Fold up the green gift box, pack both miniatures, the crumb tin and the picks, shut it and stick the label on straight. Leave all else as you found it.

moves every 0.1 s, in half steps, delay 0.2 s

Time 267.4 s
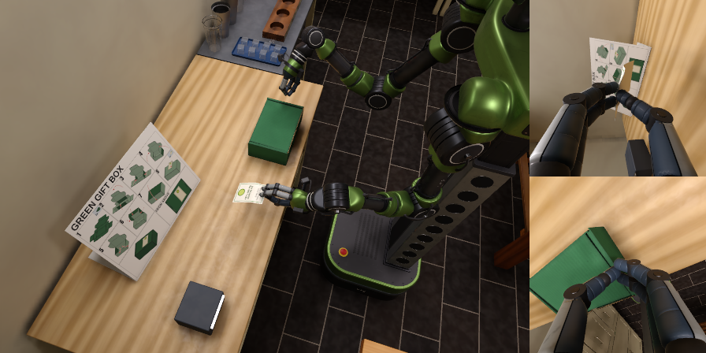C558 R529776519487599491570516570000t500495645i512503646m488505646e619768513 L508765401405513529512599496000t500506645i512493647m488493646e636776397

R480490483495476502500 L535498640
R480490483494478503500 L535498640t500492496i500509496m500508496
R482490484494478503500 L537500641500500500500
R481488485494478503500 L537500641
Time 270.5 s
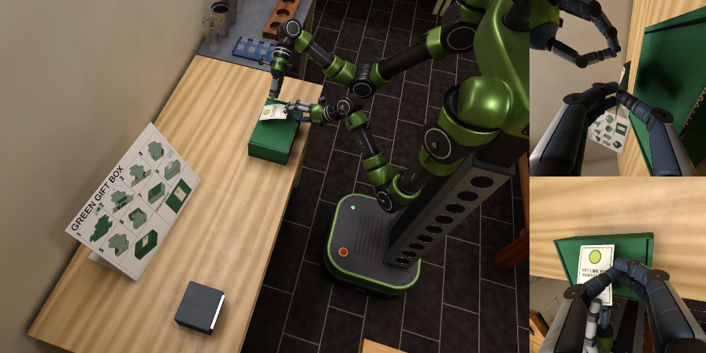C558 R515768508487595471527531591000t500495645i512503646m488505646e602757517 L529771489406518530517598495000t500506645i512493646m488494646e618776404

L513522496488500462500
L513522496489500465500
L511514497491500475500
Lt500493497i500510495
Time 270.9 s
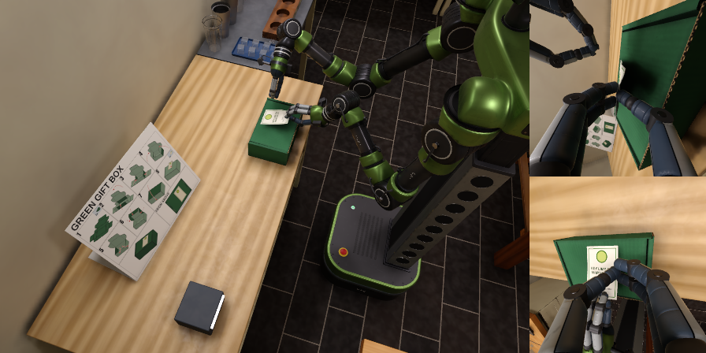C558 R515768508487595471527531591000t500495645i512503646m488505646e602757517 L531777489411536528534593489000t500506645i512493646m488494646e616775407

hold
hold
L501500498501500498500
hold
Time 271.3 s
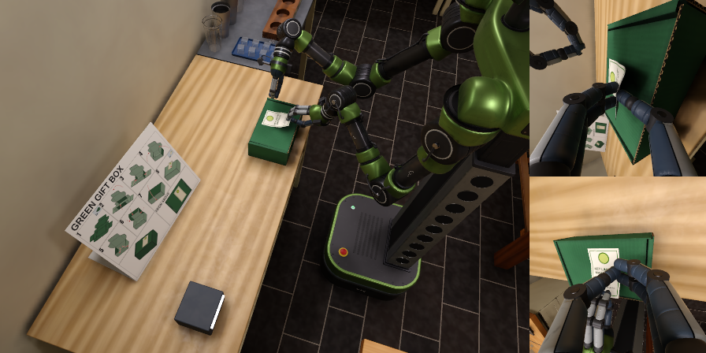C558 R515768508487595471527531591000t500495645i512503646m488505646e602757517 L533779488416546527544589485000t500506645i512494646m488494646e613775410

hold
hold
R494522468
R485546438
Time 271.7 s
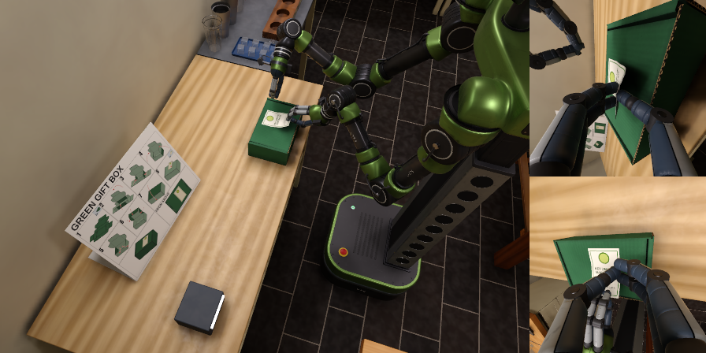C558 R515768508487595471527531591000t500495645i512503646m488505646e602757517 L532779488416547527545588485000t500506645i512494646m488494646e613775410

R483564421
R483568425
R490560450
R496550473
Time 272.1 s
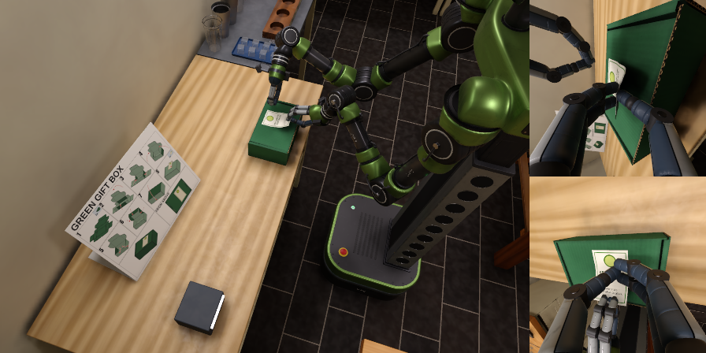C558 R513774501487595471527531591000t500495645i512503646m488505646e603759514 L532779488416547527545588486000t500506645i512494646m488494646e613775410

R501536489
R502524496
R501514498
Rt500501499
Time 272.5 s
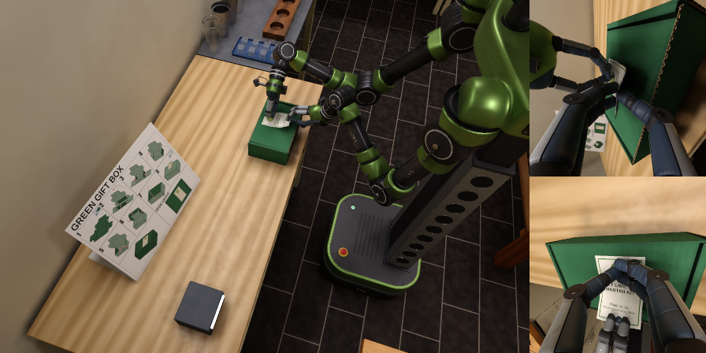C558 R512783495487595471527531591000t500495645i512503646m488504646e605760511 L532779488416547527545588486000t500506645i512494646m488494646e613775410

hold
Rm500502501 L501498498
hold
hold
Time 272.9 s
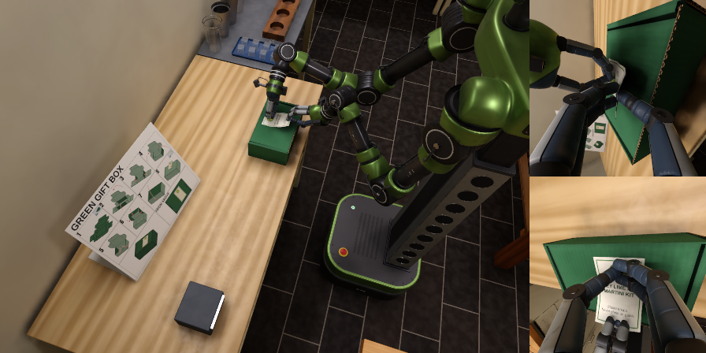C558 R512783495487595471527531591000t500495644i512502645m488502645e605760511 L533779488416547527545588486000t500506645i512494646m488494646e613775410

L501496498t500496499i500505498m500504499
Rt500501500 L498496499t500499500i500501500m500501500
Ri500501501 L498494499t500502500i500498500m500498500
L496494498t500503500i500497500m500497500
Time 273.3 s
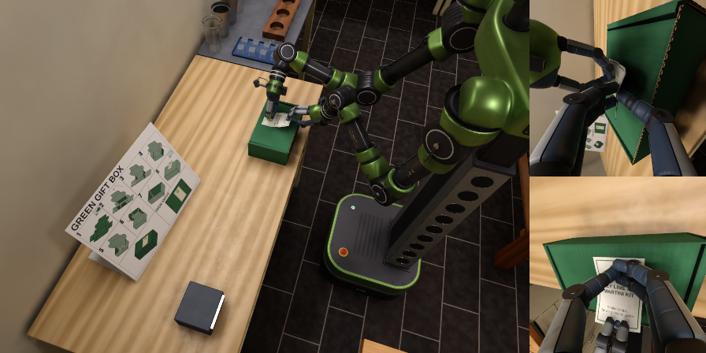C558 R512783495487595471527531591000t500494644i512502645m488502644e605760511 L533779488416547527545588485000t500507645i512494646m488494646e613775410

Rt500501499 L496492498t500504500i500496500m500496500
L496492498t500509500i500492500m500492500
L497492501t500519500i500484500m500484500
L497492501t500524499i500483500m500483500
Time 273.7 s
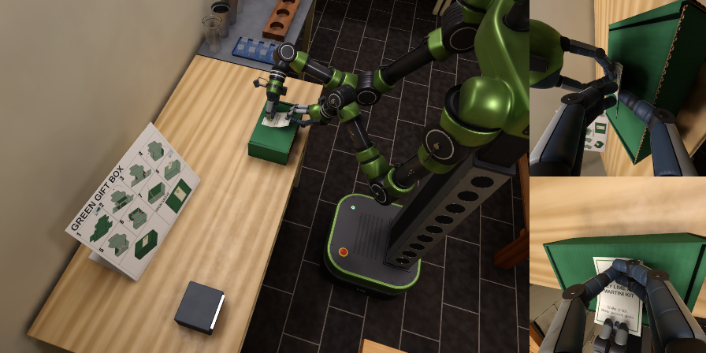C558 R512783495487595471527531591000t500494645i512502645m488502644e605760511 L532778489416547527545588486001t500509645i512491646m488491646e613775411

L497492501t500522498
L497492501t500515498
L498492499t500508499
Ri500502501 L501494498t500504500
